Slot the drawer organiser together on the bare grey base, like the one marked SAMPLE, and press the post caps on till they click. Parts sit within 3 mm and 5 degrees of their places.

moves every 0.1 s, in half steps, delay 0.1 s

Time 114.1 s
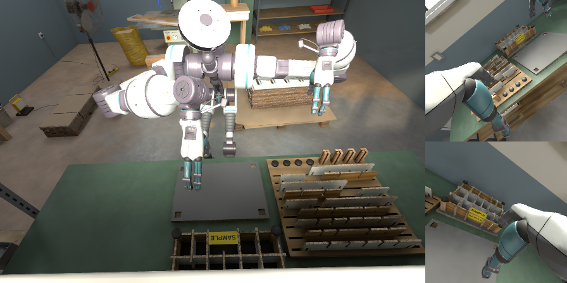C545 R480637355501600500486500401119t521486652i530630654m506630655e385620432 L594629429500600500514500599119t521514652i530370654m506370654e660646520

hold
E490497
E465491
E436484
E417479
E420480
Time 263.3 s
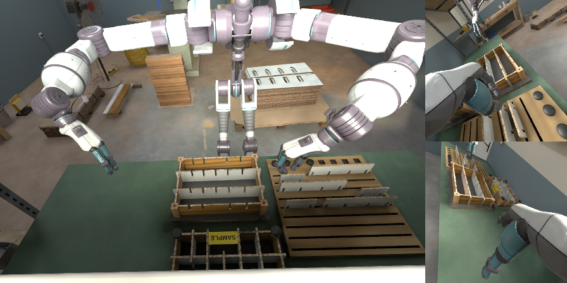C545 R385647376500600500576500435119t521486652i530630654m506630655e356583502 L565658366496600500598504519013t521459653i530425654m506425655e673577445

L580498472498438500500e537472553
L580500472500438500500e532470548
L581498470498438500500
L581504470498436500500
L581498468498436500500
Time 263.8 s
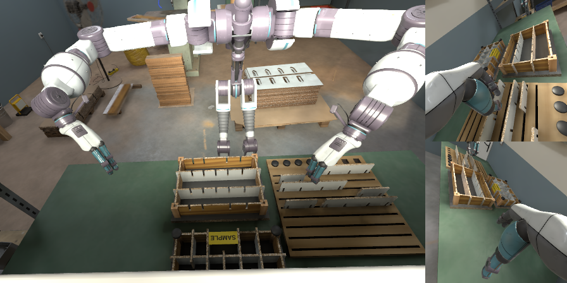C545 R385647377500600500576500435119t521486652i530630654m506630655e356583502 L585658359496600498575504566013t521459653i530425654m506425655e680572455

L583500470500438498500
L583500470500438498500e511500520
L583502466498438498500e508502514
L588504465498438498500e505508507
L583522470501450496500e502514500
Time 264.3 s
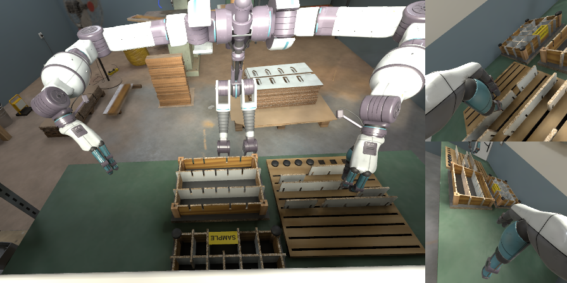C545 R385646376500600500576500435119t521486652i530630654m506630655e356583502 L607657350497600496526505597013t521459653i530425654m506425655e684571463

L566538473499468496500e497516493
L542552483499484496500e495518491
L518550493e495516491
L502534498
L498516500
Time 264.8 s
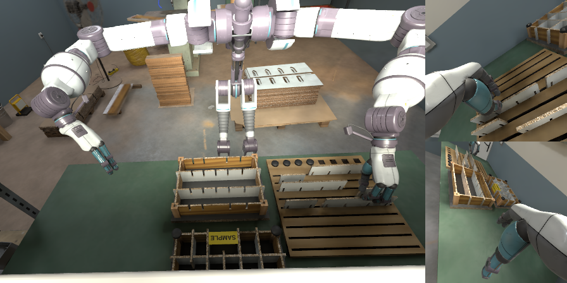C545 R386646376500600500576500435119t521486652i530630654m506630655e356583502 L621667344499600496499504600013t521459653i530425654m506425655e684575462

hold
L500498500500500500500
hold
hold
L500518500
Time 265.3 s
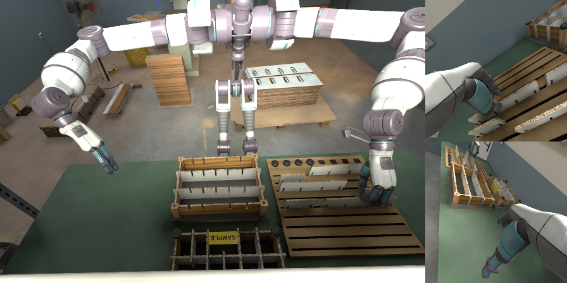C545 R385647376500600500576500435119t521486652i530630654m506630655e356583502 L621669344499600495499504600013t521459653i530425654m506425655e684576461

L500534500
L500538500
L500530498t500498500i500501500m500502500
L500518500t500495500i500505500m500506500
L500508500t500495500
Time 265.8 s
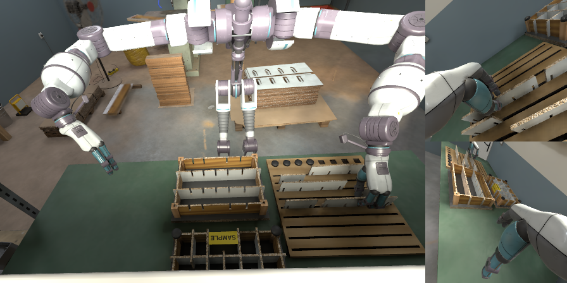C545 R385647376500600500576500435119t521486652i530630654m506630655e356583502 L621676344499600496499504600012t521458653i530425654m506425655e683579460

Lt500495500i500505500m500506500
Lt500495500i500505500m500506500
Lt500500499i500503500m500501499
L500500500t501495498i500502499m500502498
Lt501490497i500504498m500503498
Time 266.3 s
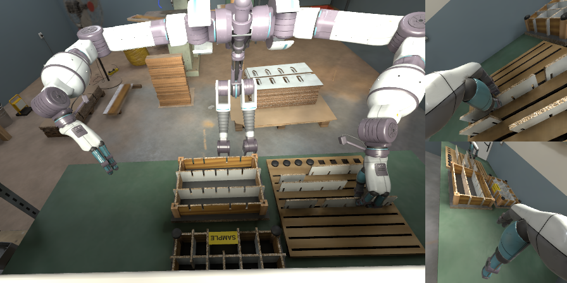C545 R385647376500600500576500435119t521486652i530630654m506630655e356583502 L621677344499600495499505600003t521455654i530431655m506432656e683580460

L500496500t501486496i500506497m500504498
L500480500
L500460500i500507497m501505498e505482507
L500432500e506468511
L498412502e507466516
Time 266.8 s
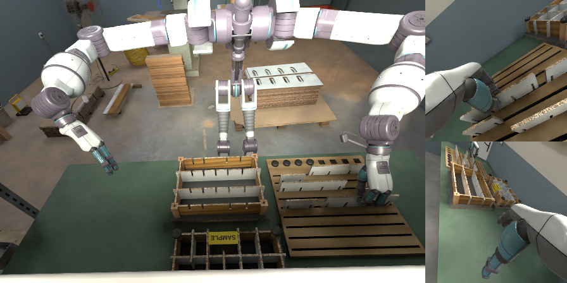C545 R385647376500600500576500435119t521486652i530630654m506630655e356583502 L621673344499600495499505600001t521453653i530431654m505431655e684578461

L486394501e505462515
L470402507502504500500e501464508
L433430510500514500500e492472490
L400468515500524500500e481480470
L381494517502534500500
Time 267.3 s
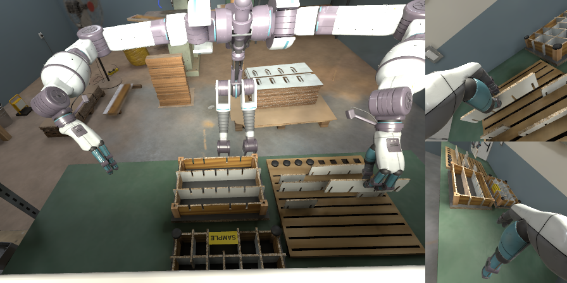C545 R386646376500600500576500435119t521486652i530630654m506630655e356582502 L614649345499600495504505600001t521453653i530431654m506431655e684569463

L380494513500540500500
L381502517502542500500e472494454
L381502517502544500500e468488452
L381500517500544502500e459484446
L379498517500544502500
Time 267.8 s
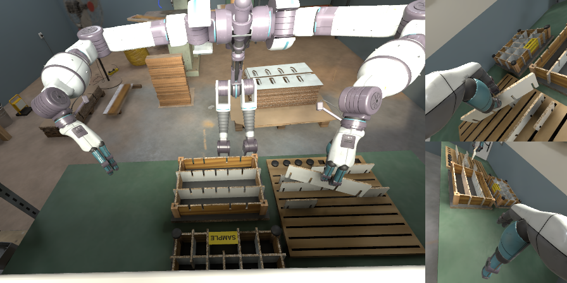C545 R385647376500600500576500435119t521486652i530630654m506630655e356583502 L582648350498600497539504592001t521453653i530431654m506431655e676566451

L379500517500544502500
L379502517502544502500e448496440
L381502517502544502500e442494439
L381500517500544500500e436498438
L381500517500544502500e436510440
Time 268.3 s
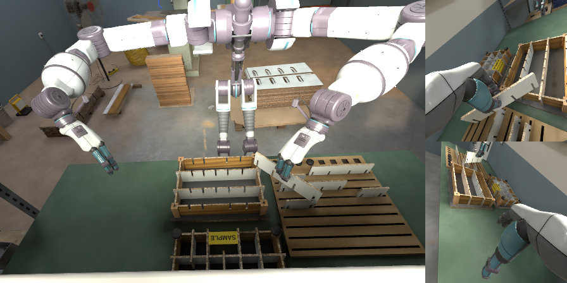C545 R385647376500600500576500435119t521486652i530630654m506630655e356583502 L550648356497600498573504569001t521453653i530431654m506431655e662564435

L381502517500544502500e430518439
L381502517500544502500e427528440
L379498515500542502500e421530441
L381502517502542500500e415536442
L381500517502542500500e408538445
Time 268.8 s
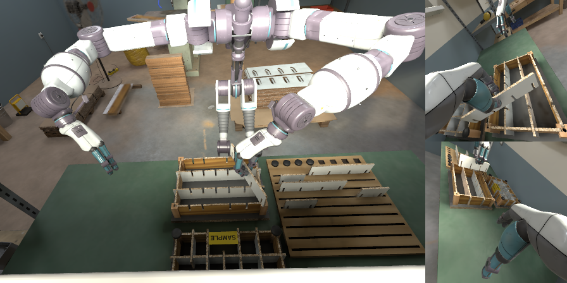C545 R385647376500600500576500435119t521486652i530630654m506630655e356583502 L517648361496600499594504534001t521453653i530431654m506431655e642568419

L383500518500538502500e407536451
L389504517500532502500e406530457
L404508515500520500500e418522467
L423512511500510502500e437512479
L452520508e458510486
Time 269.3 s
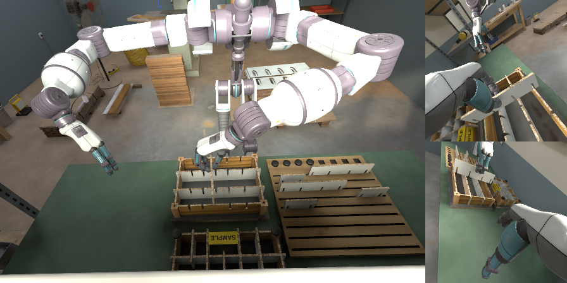C545 R385647376500600500576500435119t521486652i530630654m506630655e356583502 L485649366496600501600504502001t521453653i530431654m506431655e614577406

L475520504e481510495
L491514503e492508497
Le498502500
hold
hold
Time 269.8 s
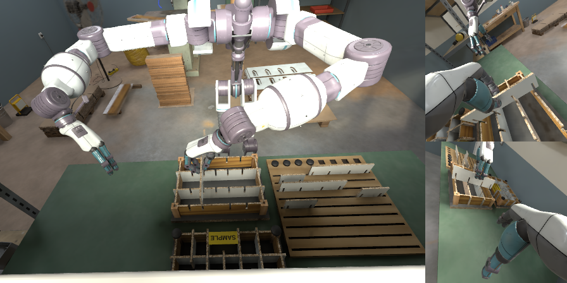C545 R386646376500600500576500435119t521486652i530630654m506630655e356583502 L480653367495600501600505501001t521453653i530431654m506431655e611578405

L500508500496500499500
L498510498492502497500
L498512498492502497500
L498514500
L500520500
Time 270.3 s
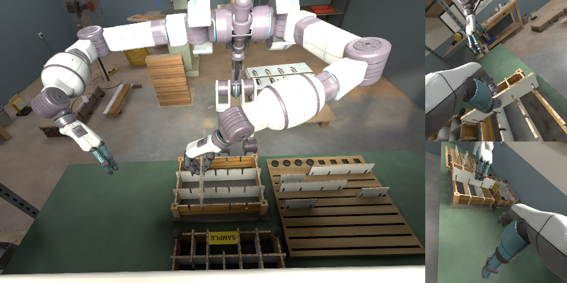C545 R385647376500600500576500435119t521486652i530630654m506630655e356583502 L480655367497600498600503500001t521453653i530431654m506431655e610578405

L500524500
L500528500
L500530500
L500528500
L500524500
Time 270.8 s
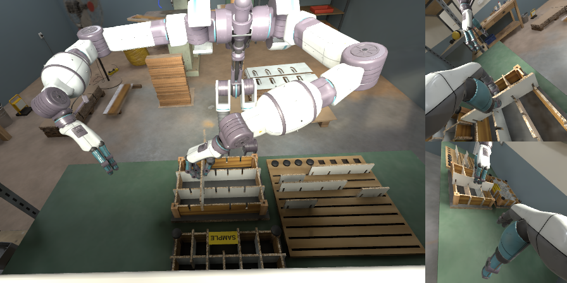C545 R385647376500600500576500435119t521486652i530630654m506630655e356583502 L480662367497600497600503500001t521453653i530431654m506431655e609582405

L502520500
L502516500e500504500
L500508500e500500500
hold
hold
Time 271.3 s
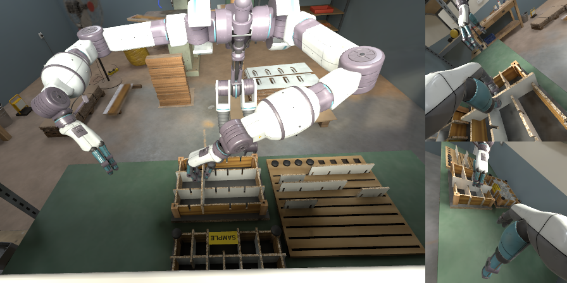C545 R385647376500600500576500435119t521486652i530630654m506630655e356583502 L480667367497600497600503500001t521453653i530431654m506431655e609585405

hold
L500512500
L500526500
L500532500t502488496i499507498e496516499
L500528500e498512500
L500520500e498510500
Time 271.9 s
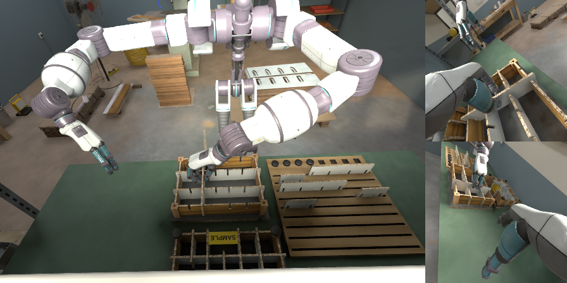C545 R385647376500600500576500435119t521486652i530630654m506630655e356583502 L480671367497600497600503500001t522453653i530431654m506431655e608587405

L500514500e498508500
Le500502500
L500502500
hold
hold
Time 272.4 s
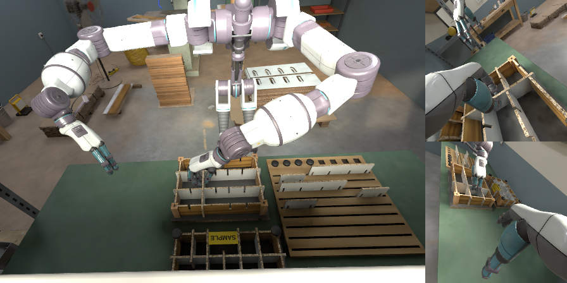C545 R385647376500600500576500435119t521486652i530630654m506630655e356583502 L480674367497600497600503500001t522454653i529431654m506431655e608589405

Lt501494498i500503499m500503499
Lt500499500i500501500m500501500
Lt500501500i500499500m500499500
hold
Lt500501500i500499500m500498500
Li500498500
Lt500505500i500495500m500495500
Li500495500
Lt500503500i500497500
hold
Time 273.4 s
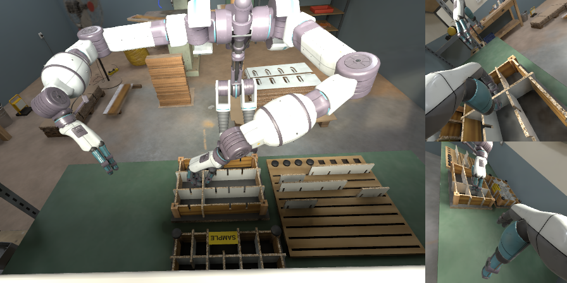C545 R385647376500600500576500435119t521486652i530630654m506630655e356583502 L480674367497600497600503500012t521458653i529426655m506426655e608589405

L500490500
L500474500
L506450499500498500500e512468502
L515428497500494500500e520450504
L543430489502482500500e543438512
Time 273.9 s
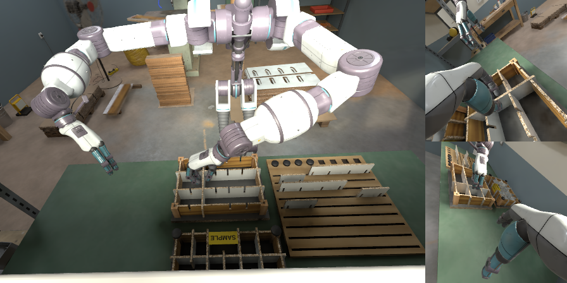C545 R385647376500600500576500435119t521486652i530630654m506630655e356583502 L480669367497600497600503501013t521459654i529425655m506425655e609586405

L578458483502464500500e569434524
L604480474502448502500e585428535
L612492473502444502500
L612500475502442500500
L608500475502442500500
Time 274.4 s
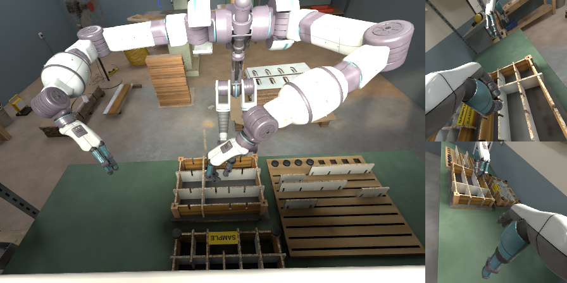C545 R386647376500600500576500435119t521486652i530630654m506630655e356583502 L501658361497600497593504536013t521459653i529425655m506425655e627568411

L607498472500442500500
L608500473500442500500e570506541
L610500473500442500500e564512540
L610500473500440500500e558516539
L608500473500440500500e551516535
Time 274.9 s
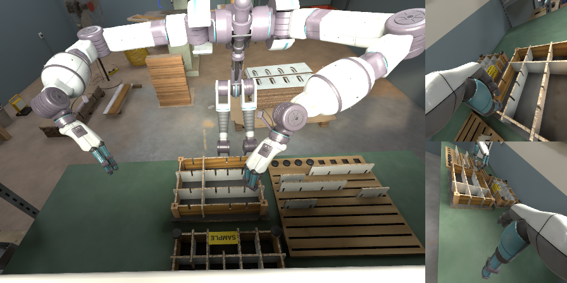C545 R385647376500600500576500435119t521486652i530630654m506630655e356583502 L534658353498600496557505582013t521459653i529425655m506425655e650567424

L608500475500442500500e545512534
L608506475502444500500e539514531
L607506472500446500500e530512526
L589524477500456498500
L562544485500472498500
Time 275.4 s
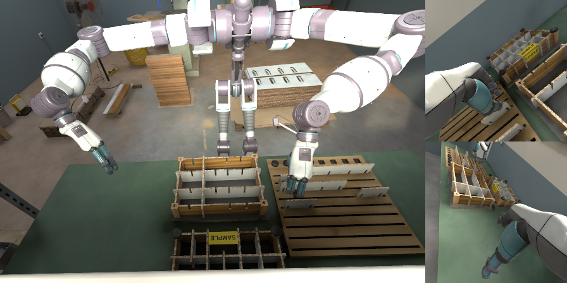C545 R385647376500600500576500435119t521486652i530630654m506630655e356583502 L560658346498600495512505599013t521459654i529425655m506425655e659570431

L532554491500488498500
L513546496500496498500
L502528498e495508495
L500512500
hold
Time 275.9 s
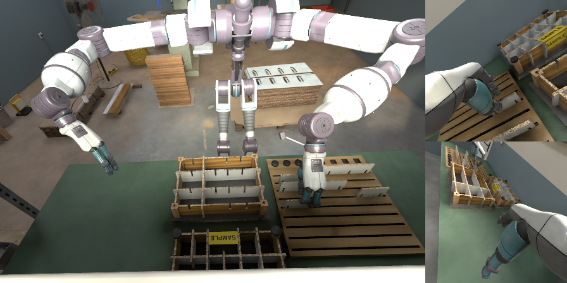C545 R385647376500600500576500435119t521486652i530630654m506630655e356583502 L569669344499600495499505600013t521459654i529425655m506425655e661576432

L500502502
hold
L498508498
L498524498
L498534498
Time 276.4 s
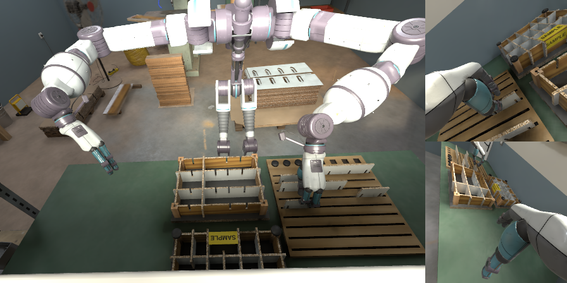C545 R385647376500600500576500435119t521486652i530630654m506630655e356583502 L569670343499600495499505600013t521459654i529425655m506425655e660577432

L500534498
L500524500t500495500i500504500m500505500
L500512500t500493500i500505500m500506500
Li500505500m500506499
Lt500494500i500506500m500506499
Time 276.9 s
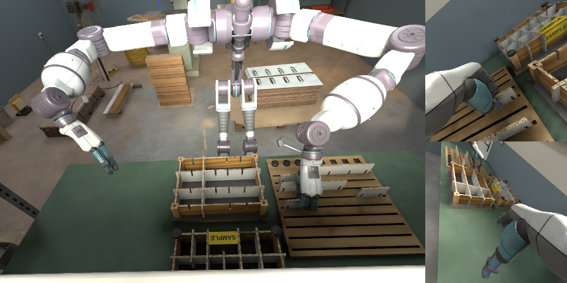C545 R385647376500600500576500435119t521486652i530630654m506630655e356583502 L569677343499600495500505600005t521455654i529429655m506430655e659581431

Lt500499500i500506500m500501500
Lt500495498i500503499m500502499
Lt501490496i500504497m500503498
Lt502485495i500506497m500504498
L500490500t501487496
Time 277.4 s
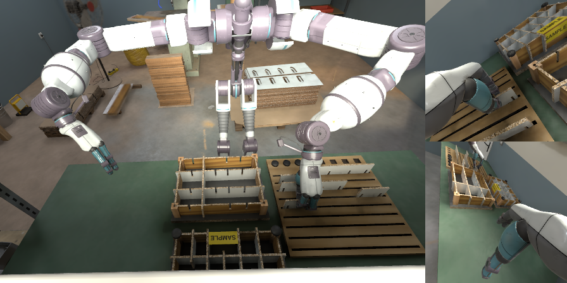C545 R385647376500600500576500435119t521486652i530630654m506630655e356583502 L569677343499600495500505600001t521453653i530431655m506431655e659581431

L500470500e500478500
L500440500i500507497e503462505
L498412502e506452509
L489396504500502500500e508446512
L474398510502506500500e501450506
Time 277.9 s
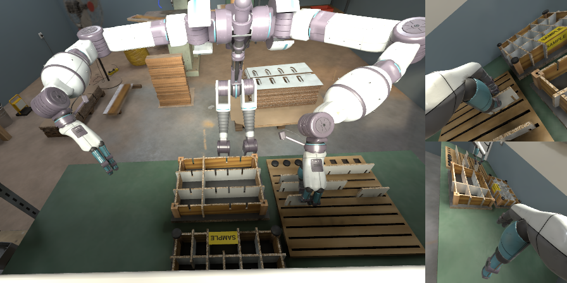C545 R385646376500600500576500435119t521486652i530630654m506630655e356583502 L569665343499600495499505600001t521453653i530431654m506431655e661574432

L451420514502520498500e492458499
L432454518500538498500e485472491
L421488522500550500500e488488490
L419498522502554500500e482494485
L421498522502556500500e479492482
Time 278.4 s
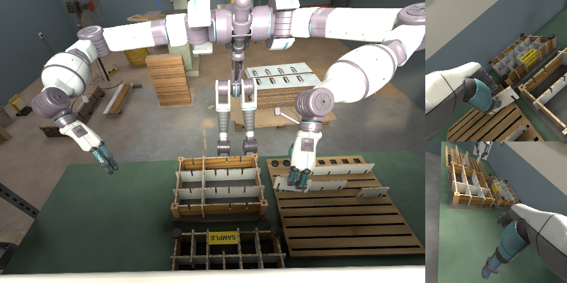C545 R385647376500600500576500435119t521486652i530630654m506630655e356583502 L552648348499600496529504595001t521453653i530431654m506431655e657564431

L420500524500556502500e473492479
L419504524500556502500e470490476
L417498522500556502500
L419502522502554502500
L419502522502554502500
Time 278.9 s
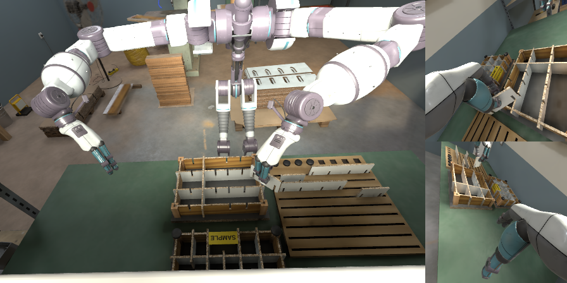C545 R385646376500600500576500435119t521486652i530630654m506630655e356583502 L533648355497600497570504572001t521453653i530431654m506431655e650562425

L419502522502556502500
L419502522502556500500e450536463
L419502522500554502500e446546462
L419502522500554502500e442554461
L419508524502548500500e436552462
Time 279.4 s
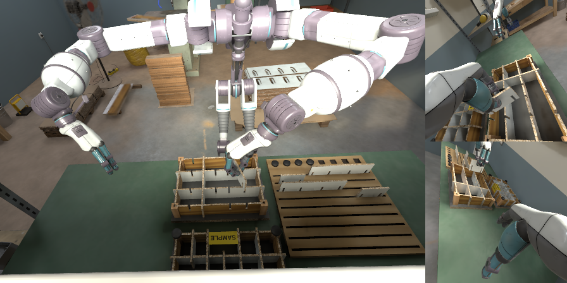C545 R385646376500600500576500435119t521486652i530630654m506630655e356583502 L511647361496600499596504528001t521453653i530431654m506431655e637568416

L419510524502534500500e433536466
L434514519500520500500e445520476
L459524515e466516486
L481520507e485510493
Le496506497
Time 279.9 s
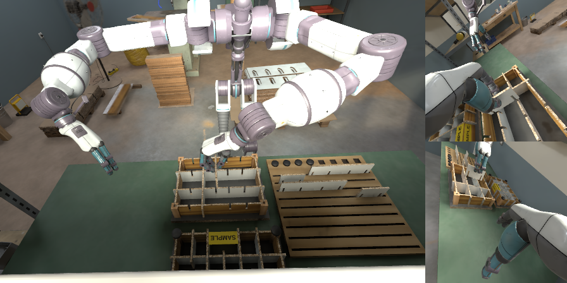C545 R385647376500600500576500435119t521486652i530630654m506630655e356583502 L493651367496600501600504501001t521453653i530431654m506431655e622577409

L500502500500500502500
hold
hold
hold
L500506500496500501500
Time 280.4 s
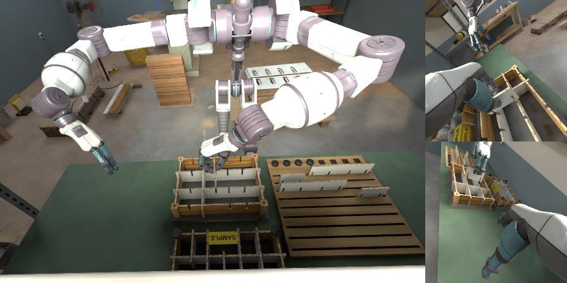C545 R385647376500600500576500435119t521486652i530630654m506630655e356583502 L492653367495600501600505501001t521453653i530431654m506431655e621578408

L502514502494502501500
L502516502496502501500m501505497
L502514500
L500520500
L500526500e496508499
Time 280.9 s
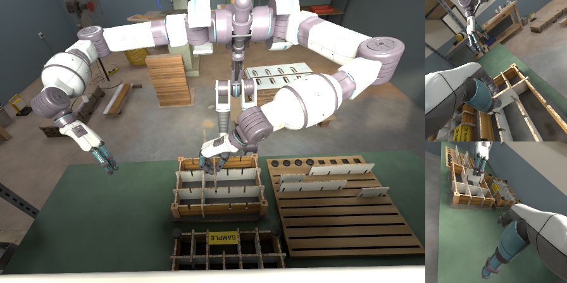C545 R385647376500600500576500435119t521486652i530630654m506630655e356583502 L492656368495600498600505500001t521453653i530431654m506431654e622581409

L500530500
L500528498
L500530500
L500524500
L500520500
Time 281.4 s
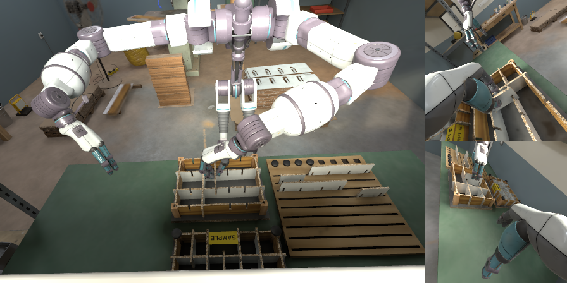C545 R385647376500600500576500435119t521486652i530630654m506630655e356583502 L492663367495600498600505500001t521453653i530431654m506431654e621584408

L500516500
L500508500
hold
hold
L500514500
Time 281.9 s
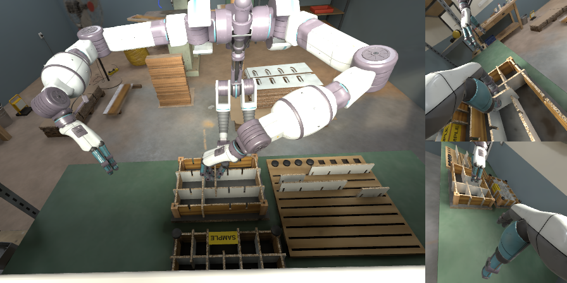C545 R385647376500600500576500435119t521486652i530630654m506630655e356583502 L492667367495600498600505500001t521453653i530431654m506431654e621586408

L500528500e492508497
L500532500
L500526500
L500520500
L500514500
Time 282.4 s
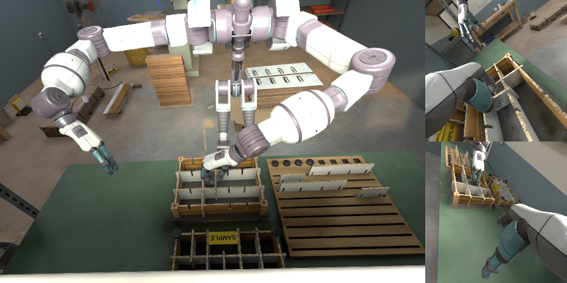C545 R385647376500600500576500435119t521486652i530630654m506630655e356583502 L492673368495600498600505500001t521453653i530431654m506431654e620589408

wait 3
Lt501491497i499505498m500503499
Lt500497499i500502499m500501499
Lt500501500i500499500m500499500
hold
Lt500501500i500499500m500499500
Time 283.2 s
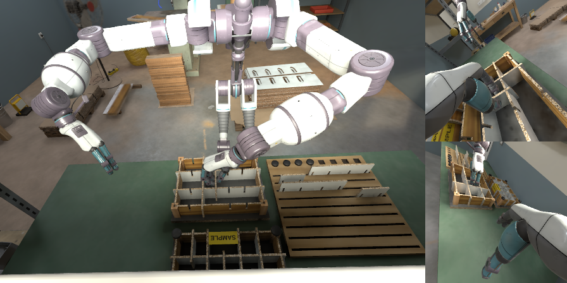C545 R385647376500600500576500435119t521486652i530630654m506630655e356583502 L492674367494600498600506500003t521454653i530430654m506430654e620590408

L500502500t500501500i500499500m500499500
Lt500503500i500497500m500497500
Lt500505500i500495500m500496500
Li500496500m500496500
Lt500502500i500498500
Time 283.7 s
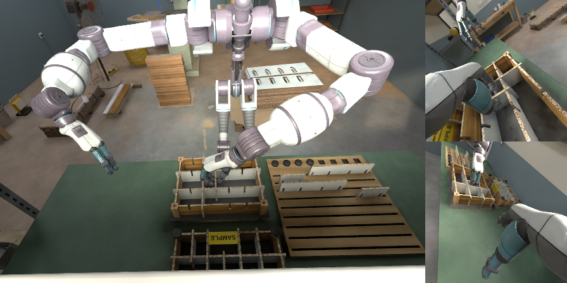C545 R385647376500600500576500435119t521486652i530630654m506630655e356583502 L492674367495600498600505500011t521458653i530426654m506426654e620590408

L500496500
L500480500
L502460500
L514434499500498500500e519458505
L535422496500494500500e536446513
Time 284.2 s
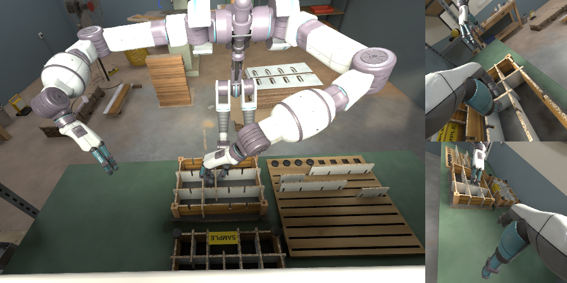C545 R385647376500600500576500435119t521486652i530630654m506630655e356583502 L493669367494600498600506500014t521459653i530425654m506425654e621588408

L574442495500482500500e568450530
L611476493502472498500i500501500e592462545
L628492490502464500500e602464557
L630500489502460500500e599466562
L628498488500458500500e590464565
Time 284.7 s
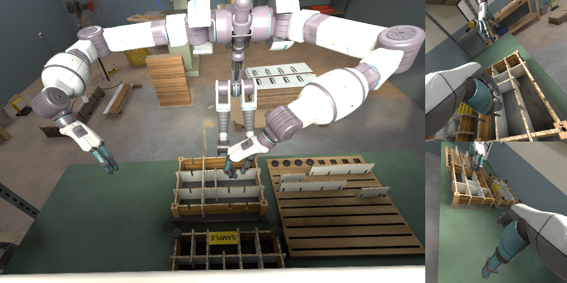C545 R386646376500600500576500435119t521486652i530630654m506630655e356583502 L521658364495600497596506527013t521459653i530426654m506425654e646573421

L625502492502458498500e582472565
L625500492502458498500e579480569
L626498488500458500500e574484572
L628502490500458500500
L628498488500456498500
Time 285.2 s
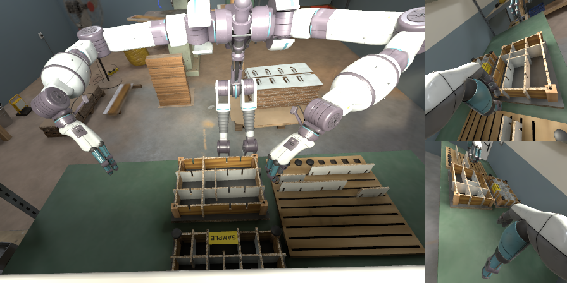C545 R385646376500600500576500435119t521486652i530630654m506630655e356583502 L556658361496600496578506562013t521459653i530426654m506425654e668569440

L627502492502456498500e558506571
L626500490502458500500e554506573
L626498490500458500500e548510572
L626498490500458498500e546510571
L628500490500458498500e539512566
